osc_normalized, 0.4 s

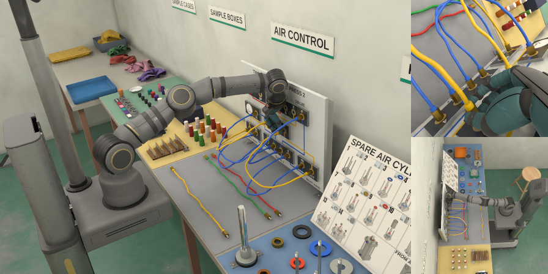R 638 -24 185, 24 -32 -91, -3 94 -34, 7, tips 13 32 103, 21 51 105, 3 52 105. Base. Camera -86 -1079 881, 34 81 -48, 89 -44 -12

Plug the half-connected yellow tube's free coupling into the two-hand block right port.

[0.016, -0.004, 0.004, 0.000, 0.000, 0.000, 1.00, 0.000, 0.000, 0.000, 0.000, 0.000, 0.000, 0.000, 0.000, 0.000, 0.000, 0.000, 0.000]
